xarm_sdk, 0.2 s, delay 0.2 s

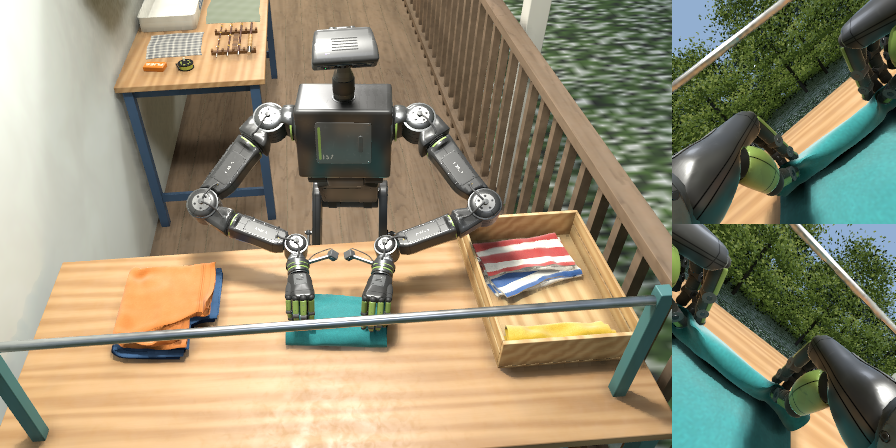R 563 -76 855, 61 9 -79, 77 16 61, 1, tips 17 33 124, 22 50 126, 3 48 126, -13 47 121, -27 49 109. L 563 80 855, 61 -10 -79, -78 15 -61, 4, tips 18 -28 125, 25 -46 124, 4 -48 126, -13 -47 121, -27 -48 109. Base. Camera 1587 90 2119, -75 -6 -66, -6 100 -3
right.set_servo_cartesian([563.4, -76.4, 855.0, 142.2, 1.7, 100.2])
right.set_gripper_position(12)
right.move_thumb(17.0, 32.7, 124.3)
right.move_index(22.3, 49.8, 125.5)
right.move_middle(3.2, 48.3, 126.5)
right.move_ring(-12.6, 46.9, 121.5)
right.move_little(-27.2, 48.8, 109.4)
left.set_servo_cartesian([563.1, 80.0, 855.3, -142.2, 0.9, -100.3])
left.set_gripper_position(32)
left.move_thumb(17.5, -28.3, 124.8)
left.move_index(25.3, -45.8, 124.2)
left.move_middle(4.5, -48.1, 126.1)
left.move_ring(-12.7, -47.0, 121.2)
left.move_little(-27.1, -48.4, 109.2)
base.move(0.0, 0.0, 0.0)

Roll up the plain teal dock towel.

right.set_servo_cartesian([540.4, -75.6, 840.9, 139.7, 2.4, 99.7])
right.set_gripper_position(0)
right.move_thumb(17.7, 54.5, 116.6)
right.move_index(19.4, 35.5, 119.7)
right.move_middle(4.5, 40.6, 122.2)
right.move_ring(-12.5, 47.1, 121.1)
right.move_little(-27.1, 48.8, 109.4)
left.set_servo_cartesian([539.8, 80.9, 842.4, -139.5, 1.4, -100.2])
left.set_gripper_position(0)
left.move_thumb(17.3, -52.8, 116.7)
left.move_index(20.0, -36.3, 120.0)
left.move_middle(4.5, -41.0, 122.2)
left.move_ring(-12.7, -47.7, 121.1)
left.move_little(-27.0, -48.4, 109.2)
base.move(0.1, 0.0, 0.0)
